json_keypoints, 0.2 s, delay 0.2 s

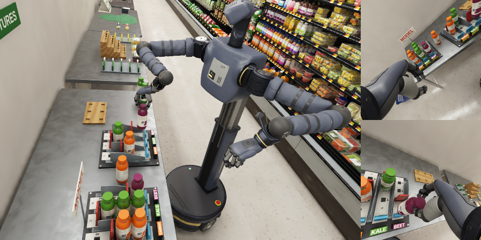R 462 -148 237, 0 0 -100, 62 -79 0, 32, tips 15 22 124, 24 69 125, 6 69 125, -10 43 56, -22 42 51. L 368 434 318, -1 0 -100, -91 41 1, 18, tips 15 -30 124, 24 -64 125, 6 -63 125, -10 -41 66, -21 -39 59. Base. Camera 944 759 921, -52 -62 -59, -82 54 16
{"right": {"points": [462.0, -148.3, 357.0, 445.9, -127.7, 237.1, 477.7, -168.2, 236.9], "thumb": [15.3, 22.5, 124.1], "index": [23.6, 68.7, 125.5], "middle": [6.4, 69.3, 125.3], "ring": [-9.9, 42.8, 55.9], "little": [-21.7, 41.6, 51.1]}, "left": {"points": [369.5, 433.5, 438.0, 350.6, 441.6, 318.3, 385.3, 425.9, 317.8], "thumb": [15.0, -30.3, 124.1], "index": [23.8, -63.7, 125.1], "middle": [6.4, -63.2, 125.0], "ring": [-9.7, -40.6, 66.4], "little": [-21.0, -39.4, 59.2]}, "base": [0.0, 0.0, 0.000]}

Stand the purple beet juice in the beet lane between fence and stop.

{"right": {"points": [473.9, -149.3, 327.2, 462.0, -136.3, 207.0, 484.6, -165.6, 207.3], "thumb": [18.2, 52.5, 114.1], "index": [21.7, 53.8, 121.3], "middle": [5.9, 54.4, 119.4], "ring": [-10.3, 42.4, 55.9], "little": [-21.0, 40.7, 51.8]}, "left": {"points": [369.1, 433.2, 438.2, 350.1, 441.5, 318.5, 385.0, 425.6, 318.0], "thumb": [15.0, -29.7, 124.2], "index": [23.8, -64.2, 124.8], "middle": [6.4, -63.4, 124.9], "ring": [-9.7, -40.6, 65.9], "little": [-20.9, -39.5, 58.9]}}
